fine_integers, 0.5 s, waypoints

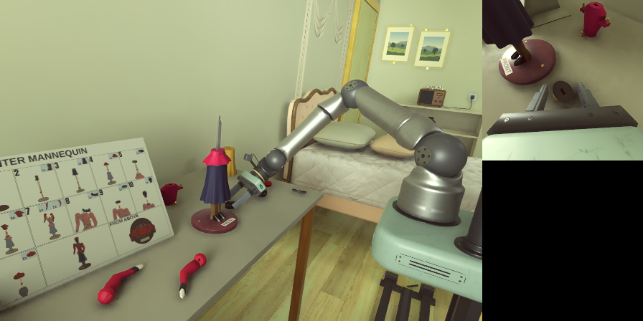R 624 64 20, 39 67 -63, 86 -51 0, 58. Base. Camera 76 945 487, 49 -82 -29, -85 -53 7
62426,6424,2045,-21770,-12401,-10357,5765,0,0,0

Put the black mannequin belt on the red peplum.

62456,6534,1702,-21783,-12388,-10360,4065,3,1,0
